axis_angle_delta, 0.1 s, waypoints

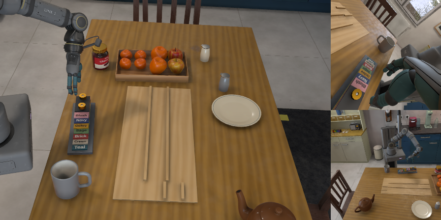R 336 206 165, 0 1 -100, -36 -93 -1, 59, tips 12 4 104, 20 75 105, 6 76 105. Base. Camera 292 -963 1027, 23 73 -64, 96 -26 5

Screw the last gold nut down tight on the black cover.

position: -2.0 -1.4 5.3; rotation: -0.83 0.41 0.39 0.7; gripper: 6.0; thumb: 0.0 0.0 0.0; index: 0.0 0.0 0.0; middle: 0.0 0.0 0.0
base: 0.0 0.0 0.0
